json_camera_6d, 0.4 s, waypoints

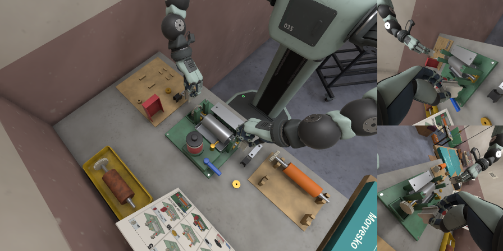R 6 -121 645, -16 58 80, 69 64 -33, 18, tips 13 23 104, 20 54 105, 5 54 105, -9 35 48. L 173 45 550, -15 58 80, 69 64 -33, 18, tips 13 -25 105, 20 -56 105, 5 -55 105, -8 -35 48. Base. Camera 715, -5 -43 -90
{"right": {"position": [0.006, -0.121, 0.645], "rotation": [0.703, -0.504, 0.502, 0.694, 0.641, -0.327], "gripper": 0.018, "thumb": [0.013, 0.023, 0.104], "index": [0.020, 0.054, 0.105], "middle": [0.005, 0.054, 0.105], "ring": [-0.009, 0.035, 0.048]}, "left": {"position": [0.173, 0.045, 0.550], "rotation": [0.707, -0.505, 0.495, 0.691, 0.643, -0.331], "gripper": 0.018, "thumb": [0.013, -0.025, 0.105], "index": [0.020, -0.056, 0.105], "middle": [0.005, -0.055, 0.105], "ring": [-0.008, -0.035, 0.048]}, "base": [0.000, 0.000, 0.000]}

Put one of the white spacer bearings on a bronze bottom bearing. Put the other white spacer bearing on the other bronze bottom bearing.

{"right": {"position": [0.048, -0.102, 0.630], "rotation": [0.704, -0.503, 0.501, 0.694, 0.638, -0.335], "gripper": 0.003, "thumb": [0.014, 0.034, 0.102], "index": [0.019, 0.049, 0.104], "middle": [0.005, 0.050, 0.104], "ring": [-0.009, 0.036, 0.047]}, "left": {"position": [0.167, 0.007, 0.572], "rotation": [0.708, -0.506, 0.493, 0.690, 0.643, -0.332], "gripper": 0.003, "thumb": [0.014, -0.037, 0.101], "index": [0.020, -0.051, 0.103], "middle": [0.005, -0.049, 0.103], "ring": [-0.008, -0.036, 0.047]}, "base": [0.000, 0.000, 0.000]}
